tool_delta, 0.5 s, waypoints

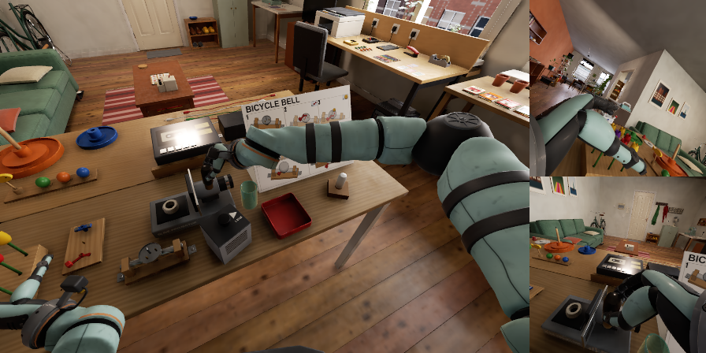R -138 381 377, -59 80 -15, -27 -2 96, 21, tips 12 21 104, 18 56 105, 3 55 105. L -435 381 131, -60 9 80, 78 29 55, 81, tips 13 10 103, 18 -89 104, 3 -89 105. Base. Head -6 38. Camera 590, 1 72 69, 100 -2 0

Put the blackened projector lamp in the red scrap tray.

R388469467500499500485t502513497i499492498m500495498 L500500500500500500500
